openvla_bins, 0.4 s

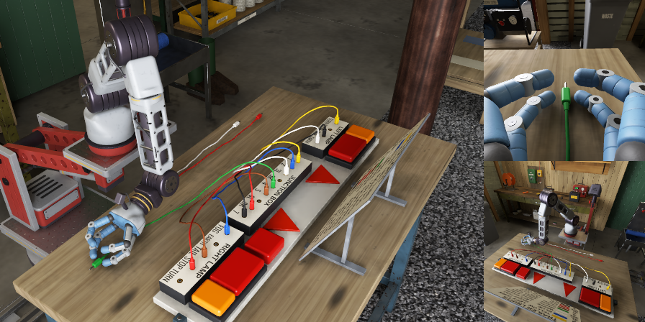R -350 227 1241, -53 69 -49, -84 -33 43, 19, tips 18 -18 131, 18 18 131, -18 20 146, -18 -20 146. Base. Camera 1807, 1 -80 -60

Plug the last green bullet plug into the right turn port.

128 129 129 128 128 128 39 128 128 128 128 128 128 128 122 126 128 134 127 128 128 128
